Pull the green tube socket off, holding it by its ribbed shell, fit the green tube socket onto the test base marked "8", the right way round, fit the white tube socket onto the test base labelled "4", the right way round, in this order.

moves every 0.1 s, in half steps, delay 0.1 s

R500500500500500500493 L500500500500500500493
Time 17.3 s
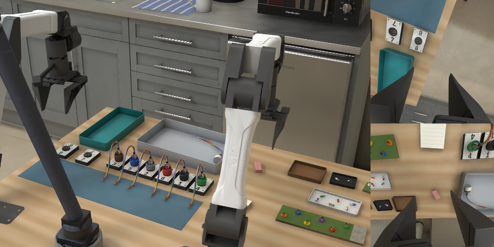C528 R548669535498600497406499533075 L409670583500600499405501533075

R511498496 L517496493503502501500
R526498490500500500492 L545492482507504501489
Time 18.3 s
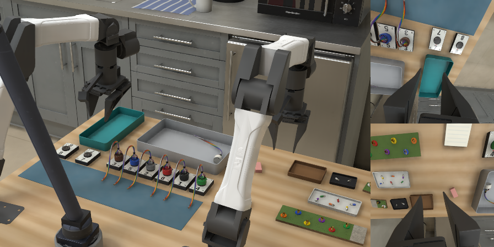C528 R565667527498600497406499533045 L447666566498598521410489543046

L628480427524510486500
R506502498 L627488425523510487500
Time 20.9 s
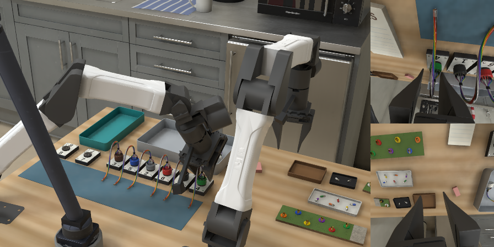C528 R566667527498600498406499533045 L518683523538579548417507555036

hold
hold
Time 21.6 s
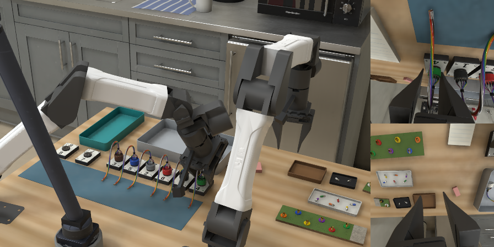C528 R566667527498600498406499533045 L518686525537579548417504556029

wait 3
L513488510501500493500
L530452516506498483500
L547408520509496468500
L564350526515494451500
L581244536522488420500
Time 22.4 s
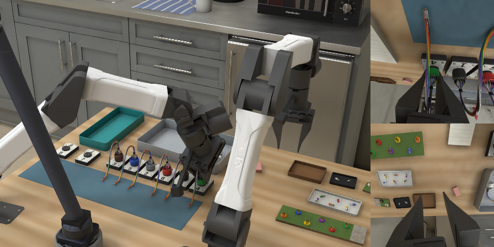C528 R566667527498600498406499533045 L518685525537579549417504556024

L593146544529482391500
L594128546529482385500
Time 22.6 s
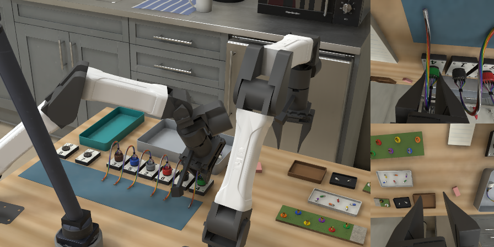C528 R566667527498600498406499533045 L518684525537578550417504556024

L593132544
hold
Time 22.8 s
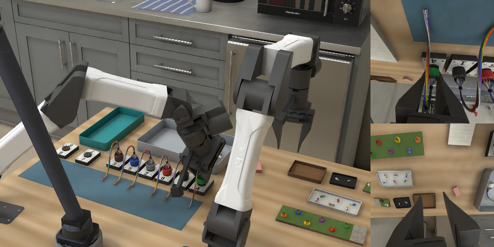C528 R566667527498600498406499533045 L518681526538576552417503556024

L580182532519486397500
hold
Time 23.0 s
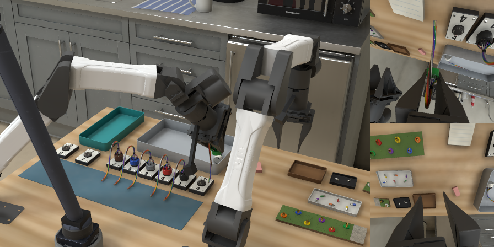C528 R566667527498600498406499533045 L527654529557558558420525554024

hold
hold
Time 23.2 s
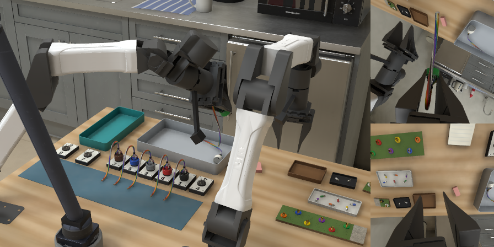C528 R566667527498600498406499533045 L529634530566543561425540553024

hold
hold
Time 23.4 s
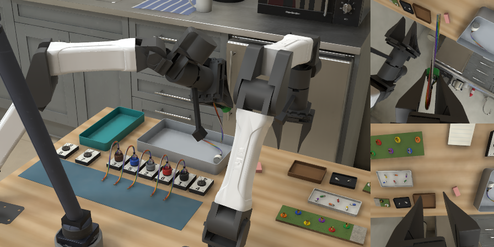C528 R566667527498600498406499533045 L529634530566543561425540553024

hold
hold
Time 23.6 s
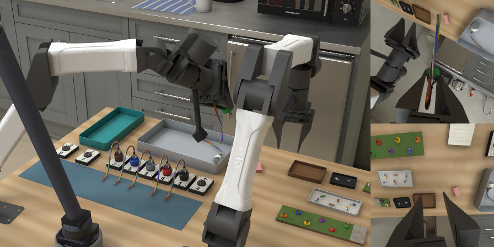C528 R566667527498600498406499533045 L529634530566543561425540553024

L481532523502498510500
R500502500498500501497 L455538544502498516500
R484504513499500498500 L420544563503498525500
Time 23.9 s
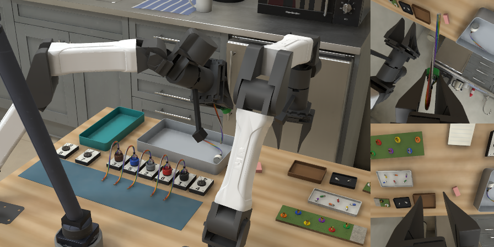C528 R566667527498600498406499533045 L529635531566544561425539553024

R464508529500500496496 L397526576503498525500
R438512549500500494500 L385506579504498520500
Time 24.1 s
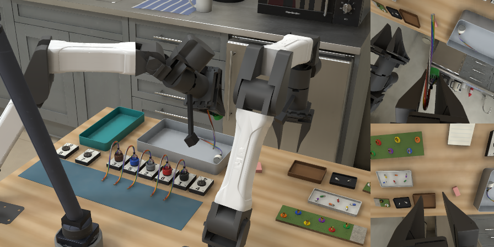C528 R566667528498600498406499533042 L523643536561550562421531553024

R416516564501500491500 L382498576502500516500
R404518571503500490500 L375502570500502517500
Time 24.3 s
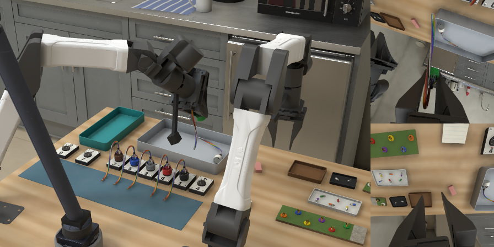C528 R561667531500600499406501534038 L512646544555555563418523552024

R400516577504502490500 L373512564499502518500
R396512574507502491500 L369518559497502520500
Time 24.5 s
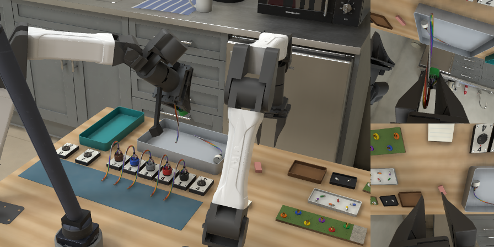C528 R551669537503600499406503533038 L501646551552558563417518552024

R393510571507502491500 L368522553497502520500
R394514564508500493500 L365526546495504519500
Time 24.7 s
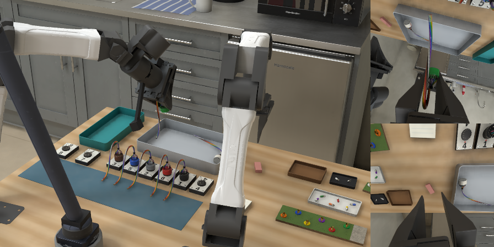C528 R542670544505600501406505534038 L489648556548561562416513552024

R401522559508500493500 L359530540494504517500
R430536539498500494500 L356530534494504517500
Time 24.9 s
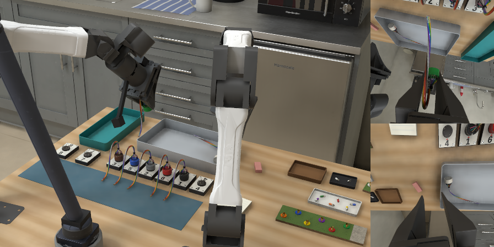C528 R532670550508600504406506534038 L477651561545565561416508553024

R464542523488502496500 L357528530492504518500
R486534512 L360528526492504516500
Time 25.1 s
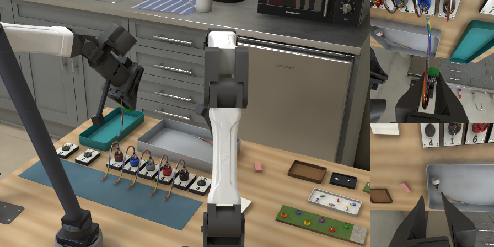C528 R524673554509599505406507535038 L464654565541569560416504553024

L361528519491504515500
L361534509488504513500
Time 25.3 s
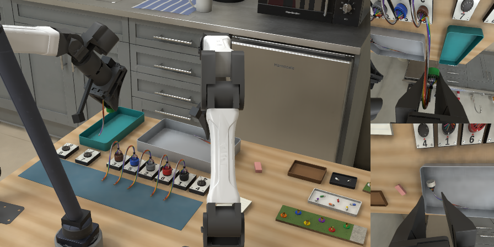C528 R523676555509600500407509534038 L452656568538572558416501554024

L365542503488504513500
L385558499489504511500
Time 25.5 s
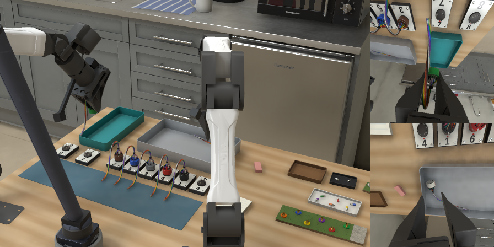C528 R523677555509600500406509534038 L439659570536575555417499555024

L412572495
L447580496497502503500
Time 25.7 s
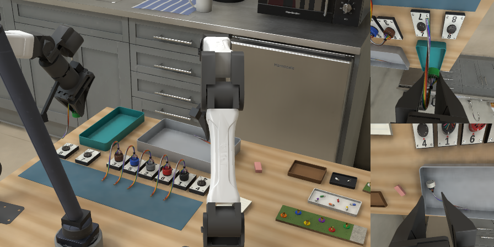C528 R523677555509600500406509534038 L428664570533579552417498556024

L471578499
L490566502
